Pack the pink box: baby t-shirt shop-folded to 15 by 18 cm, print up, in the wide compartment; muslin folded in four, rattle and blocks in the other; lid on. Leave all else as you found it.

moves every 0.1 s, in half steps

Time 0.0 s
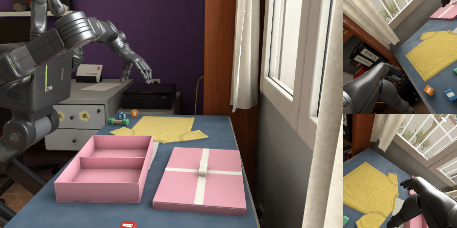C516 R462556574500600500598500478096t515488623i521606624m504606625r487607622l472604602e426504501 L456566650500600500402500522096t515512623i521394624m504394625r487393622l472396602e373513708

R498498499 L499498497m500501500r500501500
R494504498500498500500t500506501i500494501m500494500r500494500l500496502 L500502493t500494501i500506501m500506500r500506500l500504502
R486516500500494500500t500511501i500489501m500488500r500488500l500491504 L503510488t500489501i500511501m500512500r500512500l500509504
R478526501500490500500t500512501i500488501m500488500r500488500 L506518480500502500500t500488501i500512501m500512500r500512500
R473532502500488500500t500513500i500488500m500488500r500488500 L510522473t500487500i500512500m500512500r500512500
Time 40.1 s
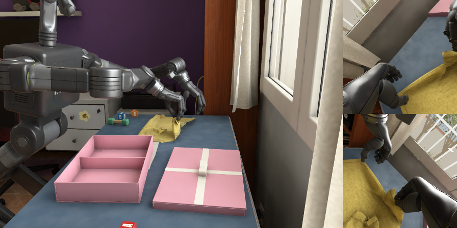C516 R505594566517599499598483513000t515541625i521550626m504549626r488547621l473549609e448542487 L523599606490599504409489540050t515485624i521421625m504420625r487420622l472418609e450569665

L493518474505524508500
L491518478503518507500
L491516485502512504500
L490518489501510503500
L492516490501510503500
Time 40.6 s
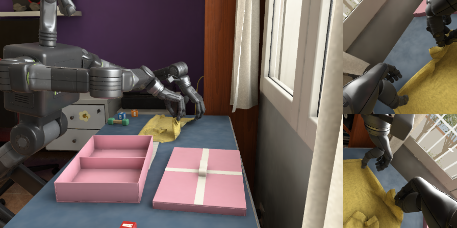C516 R505594566517599499598483513000t515541625i521550626m504549626r488547621l473549609e448542487 L521604602486599508416484552050t515485624i521421625m504420625r487420622l472418609e452571662

L493516489501510503500
L493516489502508501500
L488516493502506501500
L485510498
L483504501
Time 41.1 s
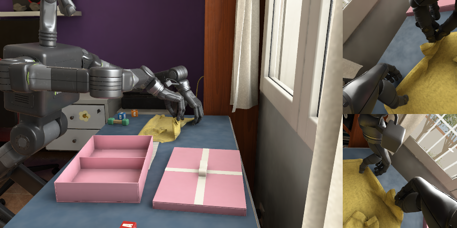C516 R505594566517599499598483513000t515541625i521550626m504549626r488547621l473549609e448542487 L519609600485598510419482556050t515485624i521421625m504420625r487420622l472418609e451573662

L483500504
L483498504
L483496504
L483496504
L484496507
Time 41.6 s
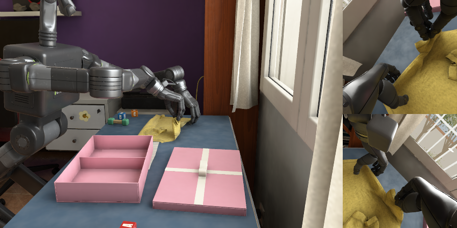C516 R505594566517599499598483513000t515541625i521550626m504549626r488547621l473549609e448542487 L515609602486598510419483556050t515485624i521421625m504420625r487420622l472418609e449573665

L482498505
L485498505500498500500
L490496508498496499500
L496492514499496497500
L497494517499494497500
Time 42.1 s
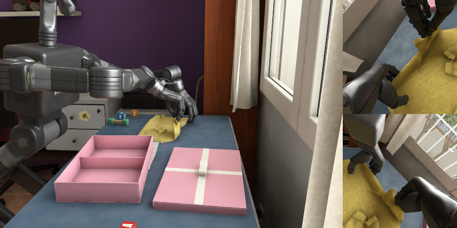C516 R505594566517599499598483513000t515541625i521550626m504549626r488547621l473549609e448542487 L513608604486599509418484554050t515485624i521421625m504420625r487420622l472418609e446572668

L498494518499494497500
L498494518499494497500
L498492518498494496500
L498494515498492496500
L498494515498492496500
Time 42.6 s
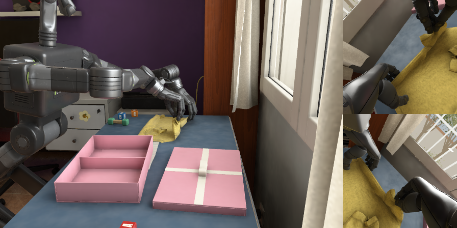C516 R505594566517599499598483513000t515541625i521550626m504549626r488547621l473549609e448542487 L513608609489599506414487549050t515485624i521421625m504420625r487420622l472418609e443571672

L499494513498494496500
L500494514497494493500
L500496514497492493500
L498496515499492494500
L498494515498494496500
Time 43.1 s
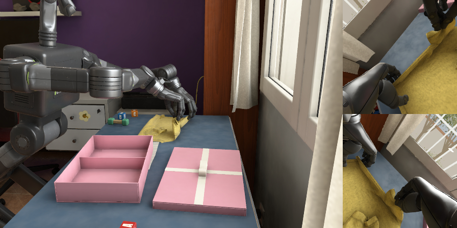C516 R505594566517599499598483513000t515541625i521550626m504549626r488547621l473549609e448542487 L513607613493600503410492544050t515485624i521421625m504420625r487420622l472418609e439570675

L499494513496494495500
hold
Le500492504
L498498499
hold
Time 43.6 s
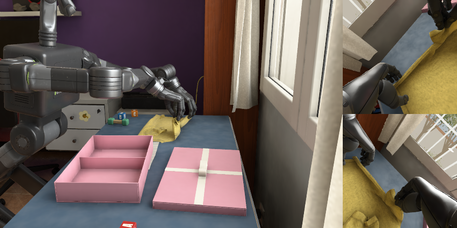C516 R505594566517599499598483513000t515541625i521550626m504549626r488547621l473549609e448543487 L514607615495600502409494542050t515485624i521421625m504420625r487420622l472418609e438568678

hold
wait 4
L499500497501498498500t500494500i500505500m500505500r500505500l500506500
L501502498499496497500
L499504497499494497500t500494500i500505500m500505500r500506499l500506500
L499504497t500496500i500504500m500505500r500506499l500506500
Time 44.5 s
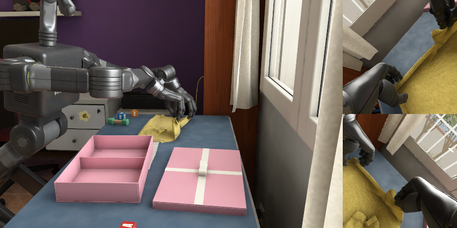C516 R505594566517599499598483513000t515541625i521550626m504549626r488547621l473549609e448543487 L514607615496600501408496539039t515480624i521426625m504425625r487425622l472424609e437569678

L499502497499498497500t500496500i500504500m500505500r500505500l500506500
L500498500499498497500i500504500m500505500r500505500l501505500
Lt500496500i500504500m500505500r500505500l501505500
L498496499500498500500t500496500i500504500m500505500r500505500l500505500
Lt500496500i500504500m500505500r500505500l500505500
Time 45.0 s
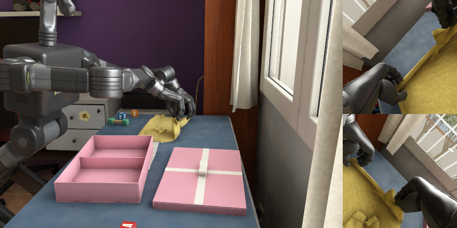C516 R505594566517599499598483513000t515541625i521550626m504549626r488547621l473549609e448543487 L514608615497600501407497538027t515474624i521432625m504433625r487434621l473433609e437569678

L499496497499498497500t500496500i500504500m500505500r500505500l500505500
Lt500496500i500504500m500505500r500505500l500505500
Lt500495500i500504500m500505500r500505500l500505500
Lt499495500i500504500m500505500r500505500l500505500
L500496500499498497500t499495500i500504500m500505500r500505500l500505500
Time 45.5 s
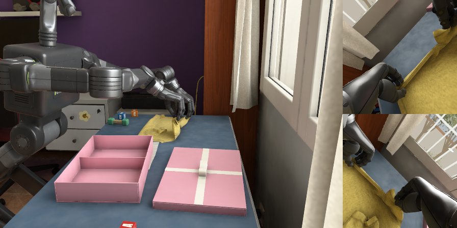C516 R505594566517599499598483513000t515541625i521550626m504549626r488547621l473549609e448543487 L515608614498600501407498537013t515468624i521438625m504441625r487442622l472441609e437569678

Lt500495500i500504500m500505500r500505500l500505500
Lt500495500i500504500m500505500r500505500l500505500
L498496499500498500500t500495500i500504500m499505500r500505500l500505500
Lt500495500i500504500m499505500r500505500l500505500
Lt500495500i500504500m500505500r500505500l501504500
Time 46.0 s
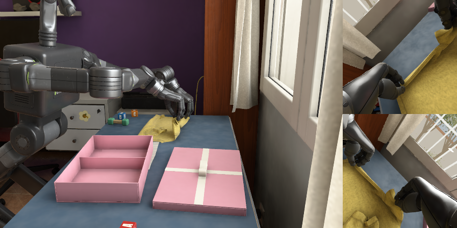C516 R505594566517599499598483513000t515541625i521550626m504549626r488547621l473549609e448543487 L515608615499600500406499535000t515461625i521444625m504449626r487449622l472448609e437569678

Lt500494500i500505500m500505500
Lt500494500i500505500
Lt500493499i500506499
Lt500496498i500507498
Lt502479493i499512496m501506497
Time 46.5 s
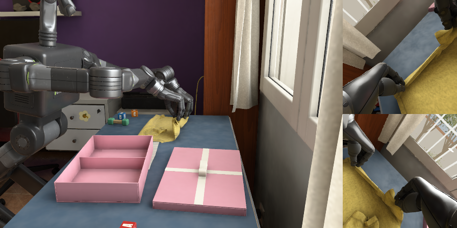C516 R505594566517599499598483513000t515541625i521550626m504549626r488547621l473549609e448543487 L515608615499600500406499535000t515460626i522448626m503452627r487453622l473451609e437569678

Lt504464484i498519492m502510494
Lt506453474i497525487m502513492
hold
hold
Li497526487
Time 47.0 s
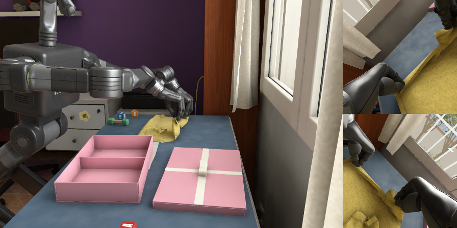C516 R505594566517599499598483513000t515541624i521550626m504549626r488547621l473549609e448543487 L515608615499600500406499535000t514451624i522448626m504453626r487453622l473451609e437569678

hold
hold
Lt507462477
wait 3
L501496498t507465480i496522489m502510494r500499500l499499500
L504496498t504486492i498506497m500495500r499491501l498493501
L505496496t502517501i499486501m499479502r499481501l498480501
L505498496t502533503i499480500m501472501r499476501l500473500
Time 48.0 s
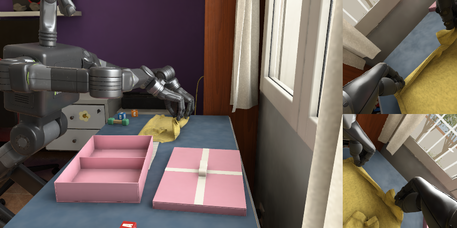C516 R505594566517599499598483513000t515541624i521550626m504549626r488547621l473549609e448543487 L516607614499600500406499535000t514449622i522444626m502448625r487444622l471443610e437569677

L505496496t502531503i500482500m501478500r501483500
L505496496t500521501i499486499m502488499r501491499
L508492495502504501500t500509499m501496499r501494499l501496499
L510488492503510507500
L512486489504514509500
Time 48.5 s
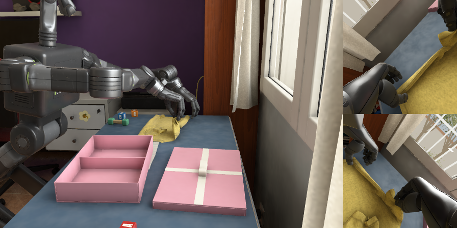C516 R505594566517599499598483513000t515541624i521550626m504549626r488547621l473549609e448543487 L518606613497600501408497538043t515482624i521424626m504424625r487424622l472421609e440570675

L512486489504516509500
L509486489502516508500
L506484487500516507500
L504486486498514506500
L501486487498514506500
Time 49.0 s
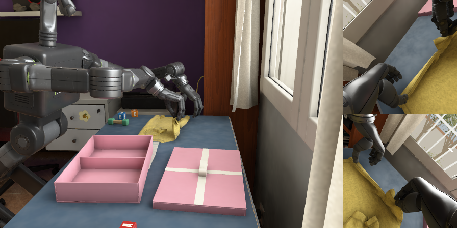C516 R505594566517599499598483512000t515541624i521550626m504549626r488547621l473549609e448542487 L520603610490599503415490551044t515483624i521424626m504424625r487423622l472421609e446569670

L503486488499514509500
L504488486499514509500
L504488486497516508500
L501486487498516506500
L503486488500514507500
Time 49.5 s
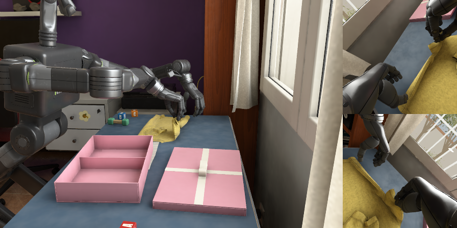C516 R505594566517599499598483513000t515541624i521550626m504549626r488547621l473549609e448542487 L522601607483598503423485562044t515483624i521424626m504424625r487423622l472421609e451569665

L503488488500514507500
L502492489
L499494494499502502500
hold
L497496501500500500500
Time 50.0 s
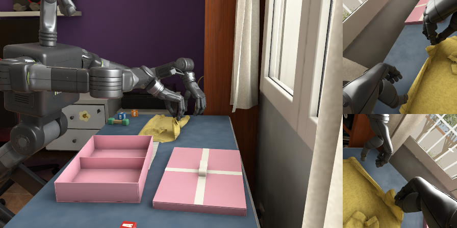C516 R505594566517599499598483513000t515541624i521550626m504549626r488547621l473549609e448542487 L522599606479598504428482567044t515483624i521424626m504424625r487423622l472421609e454568662

hold
L497498501t500497500i500503500m500503500r500503500l500504500
L492500505498494492500t500494500i500506500m500505500r500505500l500506500
L485500509498486485500m500505500r500505500l500506500
L480500516497482482500t500496500i500505500m500505500r500505500l500505500
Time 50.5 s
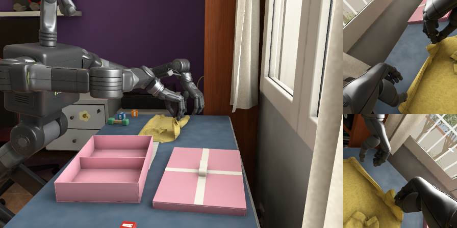C516 R505594566517599499598483513000t515541624i521550626m504549626r488547621l473549609e448542487 L521600607486599502423488563033t515478624i521429626m504429625r487428622l472427609e450569666

L480500516496482481500t500501500i500501500m501500500
L482502514495484482500t500490498i500506499m500502499
L483502513495484482500t500499500i500501500m500501500
L482502514497484482500t500494499i500504499m500502500
L482504514497482482500t501485496i500509498m500505499
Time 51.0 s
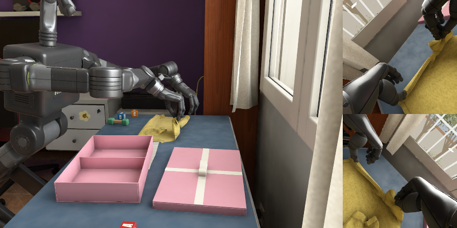C516 R505594566517599499598483513000t515541624i521550626m504549626r488547621l473549609e448543487 L517601611503600498414504550024t515472623i520434625m504432625r487431622l472429609e439569676

L485504512495482482500t500502501i500499500m500501500
L488508511493482481500
L491510511491482480500m500498501
L493510512491482480500
L491512511493480481500
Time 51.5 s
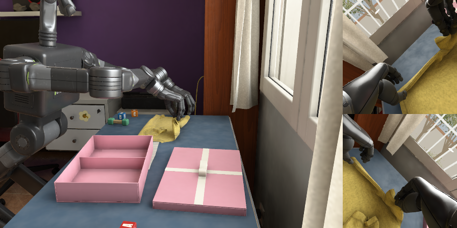C516 R505594566517599499598483513000t515541624i521550626m504549626r488547621l473549609e448543487 L516604615521598492409522534027t515475625i521432625m504432625r487431622l472429609e429568683

L491510511495482482500
L494512506496490488500
L496510502
L498512499
L498512499
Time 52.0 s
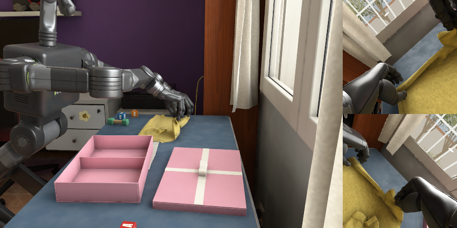C516 R505594566517599499598483513000t515541624i521550626m504549626r488547621l473549609e448543487 L515607616528596492408529527027t515475625i521432625m504432625r487431622l472429609e425569684

L498512499e500500500
L498510499e500498500
L498506499
hold
hold
L498500499
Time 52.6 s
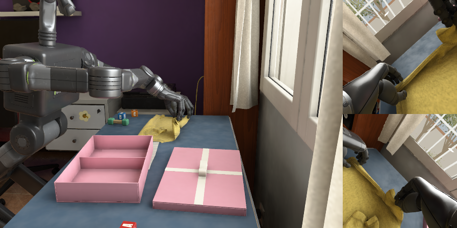C516 R505594566517599499598483513000t515541624i521550626m504549626r488547621l473549609e448542487 L515609616528596492408529528027t515474624i521432625m504432625r487431622l472429609e425569684

Lt500497500i500502500m500503500r500503500l500503500
L496500500t500494500i500504500m500505500r500506500l500505500
L496502500m500505500l500505500
L496500500t500496500i500504500m500505500r500506500l501505500
L496500500t500496500i500504500m500505500r500506500l501505500
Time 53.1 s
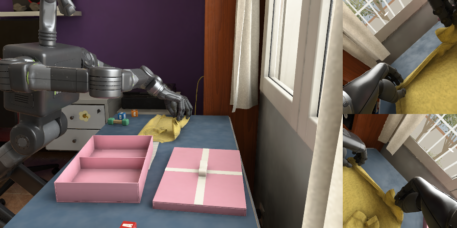C516 R505594566517599499598483513000t515541624i521550626m504549626r488547621l473549609e448542487 L514610616528596492408529528015t515468624i521437625m504438625r487438622l472436609e425569684

L496500500i500504500m500505500r500506500l500505500
L494500501t500496500i501504500m500505500r500506500l500505500
L493500500t500496500i501504500m500505500r500506500l500505500
Lt500496500i500504500m500505500r500506500l500505500
L497500498t500497500i500504500m500506500r500506500l500505500
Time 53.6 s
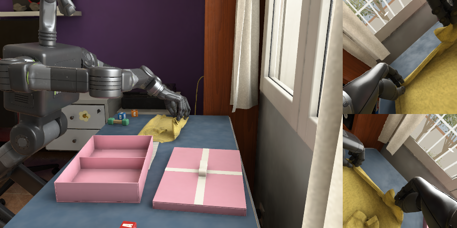C516 R505594566517599499598483513000t515541624i521550626m504549626r488547621l473549609e448542487 L513610616528596492408529527002t515462624i521443625m504446626r487448622l472444609e424569685

Lt500496500i500505500m500506499r500506499l500505500
Lt500496500i500505500m500506499l500505500
Lt500495500i500506500m500506499l500505500
Lt500494500i500506499r500501500
Lt500497499m500502499
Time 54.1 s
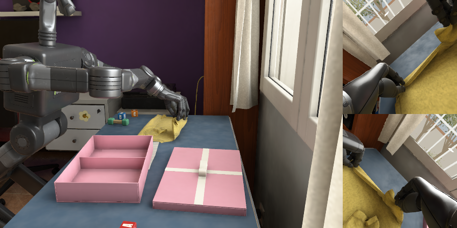C516 R505594566517599499598483513000t515541624i521550626m504549626r488547621l473549609e448542487 L513610616528596492408529527000t515461626i522447626m504450627r487453621l472451609e424569685

Rt506542476 Lt502481493i498511496m501507497
Lt504466483i497520491m501512494
Lt506456474i497526487m502515492
L498500499
Lm503511493
hold
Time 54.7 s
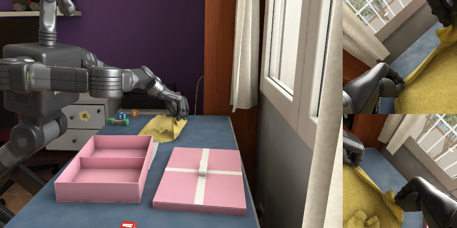C516 R505594566517599499598483513000t515542625i521550626m503550627r488547621l473549609e448542487 L513610616528596492408529528000t515456624i522447626m503453626r487453621l472451609e424569685

hold
Lt505461476m502513493
hold
R494498498501502498500 L498496499
R486498500 L498492499
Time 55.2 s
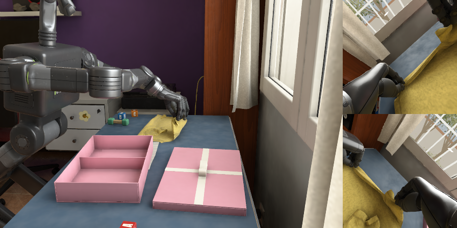C516 R504594566517598499598483512000t515542625i521550626m503550627r488547621l473549609e448542487 L513610616528596492408529528000t515456624i522447627m503453626r487453621l472451609e424569685

R480498502499504497500 L496488500
R479498503499504494500 L496486500
R479500503500504496500 L496486500
R477502502499504497500 L496486500
R478502501499504497500 L494488501
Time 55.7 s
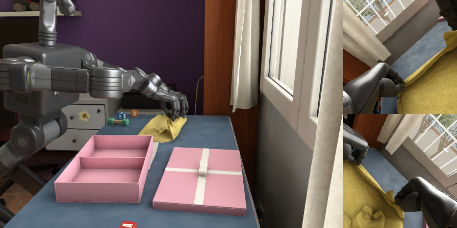C516 R499595567521598498598480508000t515542625i521550626m503550627r488547621l473549609e448543487 L513607616528596492408529528000t515456624i522447626m503453626r487453621l472451609e424567686

R479504503500504496500 L490492501
R482506503 L487496501499502497500
R482506503499504497500 L485496502
R483506501499504497500 L485496502498502496500
R482508503500504496500 L486496503
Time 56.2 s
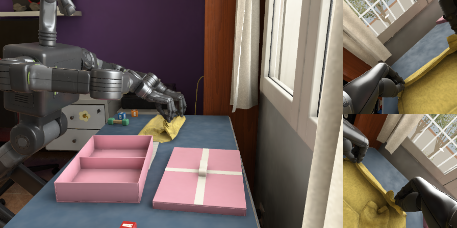C516 R495597567523597497597477505000t515542625i521550626m503550627r488547621l473549609e448544489 L510607617530595490409531528000t515456624i522447626m503453626r487453621l472451609e421564688

R483508501500504496500 L486498503499502497500
R485508502499504497500 L485498502499502497500
R486510500499504497500 L485498502499502497500
R486512500500504496500 L486496503499502497500
R489508498 L489496503
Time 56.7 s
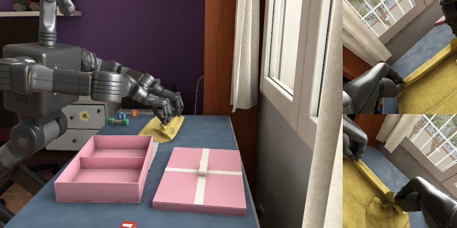C516 R492600568527596497596473502000t515542625i521550626m503550627r488547621l473549609e449547490 L507606618532594489411533530000t515456624i522447626m503453626r487453621l472451609e418560690

R496502500500502500500
R498498499
hold
L498498499
R496500500 L497498498501500498500
R493504500501502498500 L494500498
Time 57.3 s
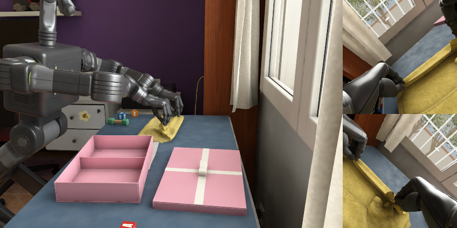C516 R492600568526596496596474501000t515542625i521550626m503550627r488547621l473549609e449547491 L506607618532594489411534530000t515456624i522447626m503453626r487453621l472451609e418559691

R488508500 L493502500
R486508500501504498500 L492502502
R483510501500504500500 L490502501
R483510501500504500500 L490502501
R486510500500504500500 L490502501
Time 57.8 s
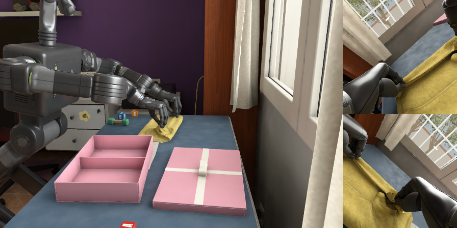C516 R488603569527596496596473498000t515542625i521550626m503550627r488547621l473549609e449549492 L504608619532594489411534530000t515456624i522447626m503453626r487453621l472451609e417558691

R487508501500504500500e500516507 L491502499
R490506501
hold
hold
hold
R497496498502500501500t506540476l500501500 L496496500t505461477i497526487m503511493
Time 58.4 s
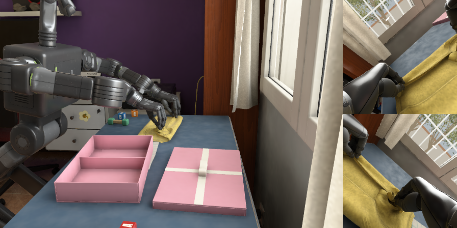C516 R487605569527596495596473496000t515542625i521550626m503550627r488547621l473549609e449552493 L503608619532594489411534530000t515456624i522447626m503453626r487453621l472451609e417558691

R496494500501500506500t504528485i498485493m501493495r499506501l498506501 L493496500t504473486i498516493m502504496r500495501l499495501
R494494498502500508500t501503497i499504499m500510500r500511501l498516501 L490494501t501499497i499498498m501489500r500489501l499485501
R496494500502500508500t500484500i500517500m500520501r499520501l500520500 L492494502t500518500i499486499m500483500r499480500l500477501
R494494498503500507500t501481500i500519500m501517499r500516500l501516499 L493492500t499523501i499484500m501480501r500484500l501483500
R496494500501500506500t501481501i500516499m501511498r500511499l501508499 L493492500t499522501i500487499m501485499r501491499l501493499
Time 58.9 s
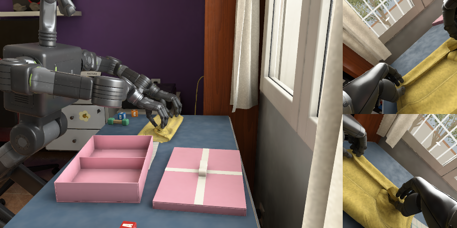C516 R486604569521598497598479496019t515531624i521564626m504566627r487565622l472568610e449551492 L502608620532594489411534530018t515468624i521435626m503436626r487435622l471430610e416555692

R494494498500500507500t500492500i500506499m500503498l501503500 L491492499t500508500i500495499m501494499r501495500l501498499
R494494498502500508500t500499500i500501500m500501500 L491494499t500501500i500500499
R494494498502500508500 L493494500m500501501
R494494498502500508500 L493494500
R491494499503500511500i500499500 L493490500
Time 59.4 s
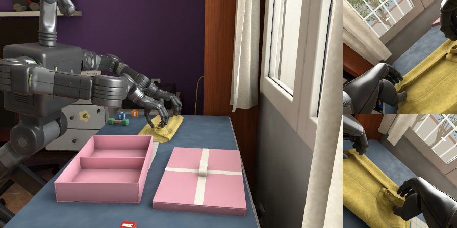C516 R484603569514599498599486496031t515524624i521570625m504570625r487569621l473571610e449550492 L500607620532594489411534530031t515476624i521430625m504430626r488430622l472429610e415552693

R488496500502500515500 L490486501
R486496500503500518500 L490484501
R483496501503500518500 L490484501
R483496501504500519500 L491484499
R483496501503500518500 L491482499
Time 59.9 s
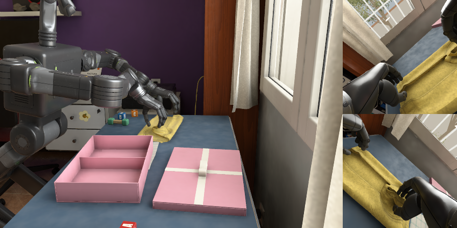C516 R480603570498600501600502496030t515524624i521569625m504570625r487569621l473571610e448550491 L498603620532594489411534530030t515476624i521430625m504431626r488430622l472429610e415545694

R480496502503500514500 L494480501501500503500
R477496502502500508500 L497478501502500508500
R477498502501500506500 L498478499504500509500
R476496504501500506500 L498478499504500509500
R475496503501500506500 L498476499502500508500
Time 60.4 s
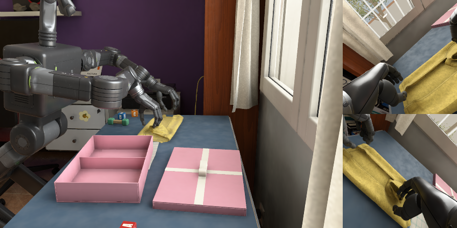C516 R475603571489599502599511496030t515524624i521569625m504570625r487569621l473571610e448551491 L498599621526596491409528530030t515476624i521430625m504431626r488430622l472429610e416542694

R476494501501498506500 L497476498502500508500
R483482497501494503500 L498476499504500509500
R493466493501490498500 L498478496504500509500
R496458491502488497500 L499478497504500509500
R496458491502488497500 L498478499505500508500
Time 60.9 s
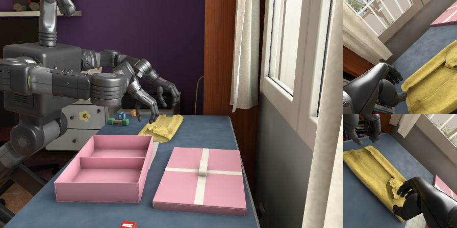C516 R471597570488599503599512502030t515524624i521569625m504570625r487569621l473571610e448548488 L497593621518598494407519531030t515476624i521430625m504431626r488430622l472429610e417546693

R496458491500488496500e498484485 L498478499503500507500
R496462491499488497500 L497478498502500508500
R495474492 L497484498
R498490496
hold
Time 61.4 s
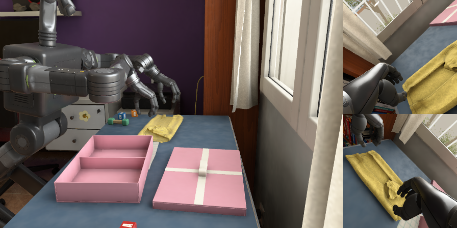C516 R471590568489599502599511509030t515524624i521569625m504570625r487569621l473571610e448545485 L497590621513599495406514531030t515476624i521430625m504431626r488430622l472429610e418549693

R498498499
hold
R498498496 L499498494 B500500501
R498498492 L502498489500502500500 B500500503
R497498489501502498500 L504498486 B500501506
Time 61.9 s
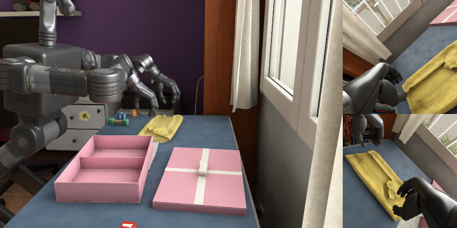C516 R471590568489599502599510510030t515524624i521569625m504570625r487569621l473571610e448545485 L497590620513599495406514531030t515476624i521430625m504431626r488430622l472429610e418552692

R498498485501504498500 L505496482500504500500 B500501508
R500498481500506500500 L506498480500504500500 B500501511
R498498477 L507498474501506498500 B500501513
R497498475500506500500 L509496468501506498500 B500501515
R499498471500508500500 L511496464500506500500 B500501516
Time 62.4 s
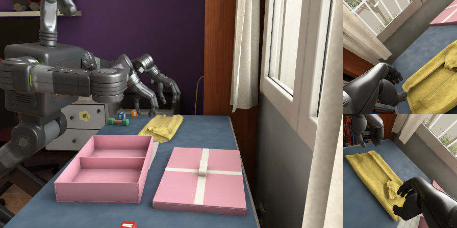C516 R471590568490599502599510509030t515524624i521569625m504570625r487569621l473571610e450545485 L497590621513599495406514531030t515476624i521430625m504431626r488430622l472429610e419562691

R499498468500508500500 L513496461500508500500 B500501518
R498498466500508500500 L512498458500508500500 B500502520
R496498465500508500500 L513498456500508500500 B500502521
R497498463500508500500 L514498455500510500500 B500502522
R497498460500510500500 L514496452500510500500 B500502523
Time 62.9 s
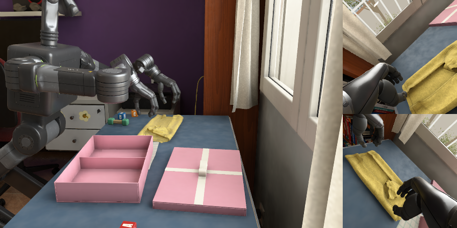C516 R471590568490599502599510509030t515524624i521569625m504570625r487569621l473571610e454545485 L497590620513599495406513532030t515476624i521430625m504431626r488430622l472429610e420571687

R499498457500510500500 L515496450501510498500 B500502524
R498498458500510500500 L516496449501510498500 B500502524
R497498460500510500500 L516498449500510500500 B500502525
R498498458500510500500 L516498449500510500500 B500502525
R498498458500510500500 L516498451500510500500 B500502524
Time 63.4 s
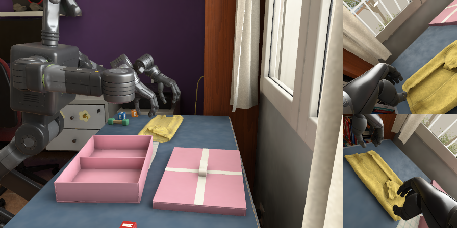C516 R471590568489599503599510509030t515524624i521569625m504570625r487569621l473571610e459545485 L497590620513599496406513532030t515476624i521430625m504431626r488430622l472429610e420577684

R498498458500510500500 L515496450500510500500 B500502523
R498498461500508500500 L514496452500508500500 B500502523
R499498464500508500500 L514498455501508498500 B500502523
R498498466500508500500 L513498456501508498500 B500502521
R497498467500508500500 L511498460498508499500 B500502519
